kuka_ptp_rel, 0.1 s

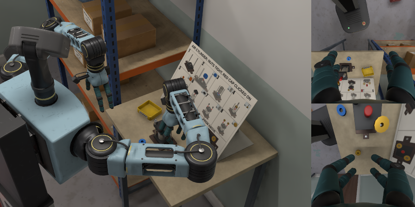R joints 90 56 -88 118 90 -96 79, 410 -209 136, -3 -8 -100, 96 -29 0, 36, tips 19 -26 131, 19 26 131, -19 25 131, -19 -25 131. L joints 91 32 -69 131 105 -106 -5, 290 67 232, 0 0 -100, 27 96 0, 112, tips 19 66 131, 19 -66 131, -19 -66 131, -19 66 131. Torso joints 659. Base. Camera -340 -859 1255, 51 51 -69, 71 -70 1

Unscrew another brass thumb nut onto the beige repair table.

R: PTP_REL {A1 0.29, A2 -2.63, A3 0.83, A4 -2.77, A5 1.40, A6 -0.58, A7 11.85}
R: GRIP(35.6)
L: PTP_REL {A1 -0.06, A2 0.02, A3 -0.07, A4 0.07, A5 -0.10, A6 0.06, A7 0.01}
